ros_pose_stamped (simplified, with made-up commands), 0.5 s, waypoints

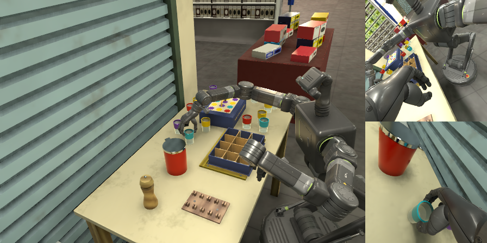R 682 -221 79, 0 0 -100, 96 27 0, 54, tips 15 12 124, 24 80 125, 6 81 125, -10 40 66, -22 39 59. L 401 297 191, 0 0 -100, 47 88 0, 10, tips 14 -35 124, 24 -59 125, 6 -59 125, -10 -40 66, -22 -39 60. Base. Camera 658 1107 970, 4 -85 -52, -100 1 -8
right_pose: {position: {x: 0.6818, y: -0.2208, z: 0.0793}, orientation: {x: -0.603, y: -0.798, z: 0.000, w: 0.002}}
right_gripper: {position: 0.0537}
right_thumb: {thumb_x: 0.0152, thumb_y: 0.0118, thumb_z: 0.1244}
right_index: {index_x: 0.0237, index_y: 0.0802, index_z: 0.1254}
right_middle: {middle_x: 0.0060, middle_y: 0.0806, middle_z: 0.1254}
right_ring: {ring_x: -0.0100, ring_y: 0.0401, ring_z: 0.0664}
right_little: {little_x: -0.0216, little_y: 0.0395, little_z: 0.0595}
left_pose: {position: {x: 0.4014, y: 0.2969, z: 0.1911}, orientation: {x: 0.242, y: 0.970, z: -0.002, w: 0.001}}
left_gripper: {position: 0.0095}
left_thumb: {thumb_x: 0.0144, thumb_y: -0.0347, thumb_z: 0.1244}
left_index: {index_x: 0.0239, index_y: -0.0595, index_z: 0.1255}
left_middle: {middle_x: 0.0060, middle_y: -0.0591, middle_z: 0.1249}
left_ring: {ring_x: -0.0100, ring_y: -0.0399, ring_z: 0.0658}
left_little: {little_x: -0.0215, little_y: -0.0390, little_z: 0.0596}
base: {forward: 0.0000, left: 0.0000, turn_left: 0.000}

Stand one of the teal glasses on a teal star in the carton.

right_pose: {position: {x: 0.6803, y: -0.2211, z: 0.0998}, orientation: {x: -0.607, y: -0.795, z: -0.003, w: 0.001}}
right_gripper: {position: 0.0355}
right_thumb: {thumb_x: 0.0162, thumb_y: 0.0244, thumb_z: 0.1235}
right_index: {index_x: 0.0228, index_y: 0.0740, index_z: 0.1255}
right_middle: {middle_x: 0.0060, middle_y: 0.0737, middle_z: 0.1246}
right_ring: {ring_x: -0.0100, ring_y: 0.0401, ring_z: 0.0623}
right_little: {little_x: -0.0204, little_y: 0.0395, little_z: 0.0560}
left_pose: {position: {x: 0.4014, y: 0.2971, z: 0.1911}, orientation: {x: 0.242, y: 0.970, z: -0.002, w: 0.001}}
left_gripper: {position: 0.0098}
left_thumb: {thumb_x: 0.0145, thumb_y: -0.0345, thumb_z: 0.1244}
left_index: {index_x: 0.0239, index_y: -0.0596, index_z: 0.1254}
left_ring: {ring_x: -0.0100, ring_y: -0.0399, ring_z: 0.0659}
left_little: {little_x: -0.0214, little_y: -0.0390, little_z: 0.0596}
base: {forward: 0.0000, left: 0.0001, turn_left: 0.000}
